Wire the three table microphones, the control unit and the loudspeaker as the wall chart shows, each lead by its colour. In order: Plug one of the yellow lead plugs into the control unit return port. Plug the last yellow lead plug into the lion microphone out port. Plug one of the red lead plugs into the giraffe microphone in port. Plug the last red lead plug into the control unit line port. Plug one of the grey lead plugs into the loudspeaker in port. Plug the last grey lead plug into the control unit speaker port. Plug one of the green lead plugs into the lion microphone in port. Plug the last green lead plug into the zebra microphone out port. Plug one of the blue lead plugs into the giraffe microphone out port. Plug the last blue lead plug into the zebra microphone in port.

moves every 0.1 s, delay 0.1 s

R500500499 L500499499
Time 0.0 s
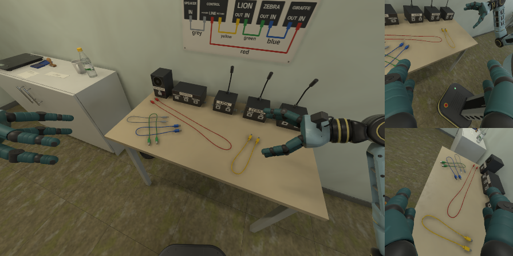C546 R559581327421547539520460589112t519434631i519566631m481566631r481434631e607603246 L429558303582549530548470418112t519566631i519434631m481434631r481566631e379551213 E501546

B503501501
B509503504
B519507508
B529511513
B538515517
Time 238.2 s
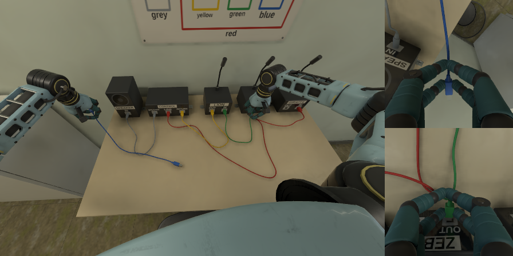C555 R575635368500600501400500499000t519491629i519500629m481512630r481488630e608560302 L392618354487594530416506446000t518502630i519493631m481489630r481511631e390569261 E483555

R501500487501500501500
R501499486
R500499486
R500500490501499500500
hold
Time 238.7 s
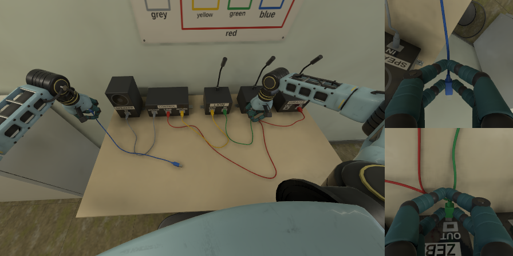C555 R575636363500600503400500499000t519491629i519500629m481512630r481488630e611559297 L392618353487594530416506446000t518502630i519493631m481489630r481511631e389569260 E483555

hold
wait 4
R499499498
hold
hold
hold
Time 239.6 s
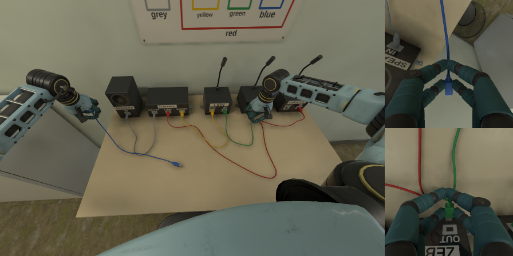C555 R575636362500600503400500498000t519491629i519500629m481512630r481488630e612559296 L392618353487594530416506446000t518502630i519493631m481489630r481511631e389569260 E483555

hold
hold
hold
hold
hold
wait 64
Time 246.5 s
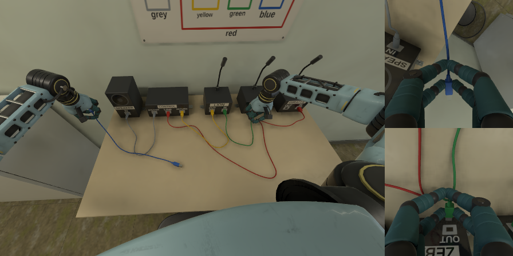C555 R575636362500600503400500498000t519491629i519500629m481512630r481488630e612559296 L392618353487594530416506446000t518502630i519493631m481489630r481511631e389569260 E483555

hold
hold
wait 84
R500499502503499500500
R500500505507497500500
R500500506509496500500
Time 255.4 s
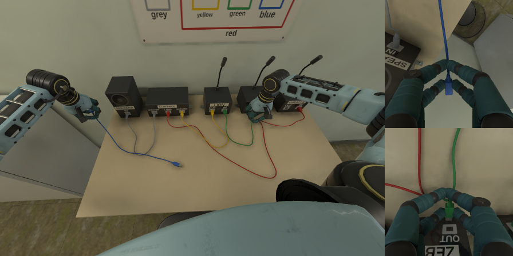C555 R575636363500600505400500497000t519491629i519500629m481512630r481488630e612559296 L392618353487594530416506446000t518502630i519493631m481489630r481511631e389569260 E483555

R500500507511495499500
R501500507511495499500
R501501507510495499500
R500500504507497500500
R500500502
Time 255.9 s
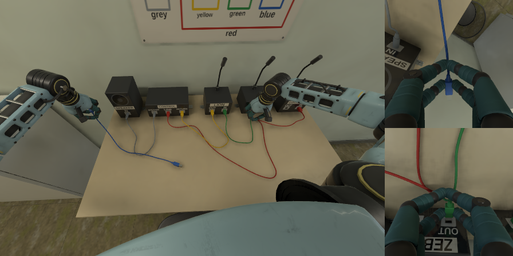C555 R575636366500598519400502490000t519491629i519500629m481512630r481488630e614558294 L392618353487594530416506446000t518502630i519493631m481489630r481511631e389569260 E483555

hold
hold
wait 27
R500499500
R500499502
R499499504
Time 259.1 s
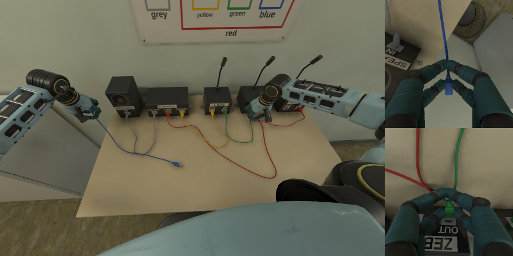C555 R575637367499598521401501490000t519491629i519500629m481512630r481488630e614558293 L392618353487594530416506446000t518502630i519493631m481489630r481511631e389569260 E483555

R499499505
R499499504501500499500
R500499503
hold
R500500502
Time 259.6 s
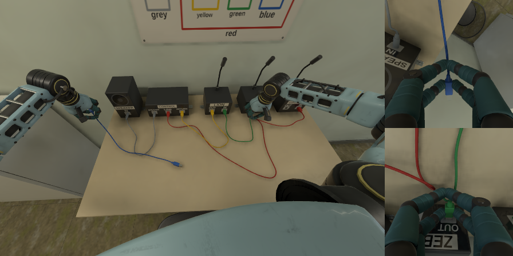C555 R575636369500598521401502490000t519491629i519500629m481512630r481488630e613558295 L392618354487594530416506446000t518502630i519493631m481489630r481511631e389569261 E483555

hold
hold
hold
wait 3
R500500503
R500500505
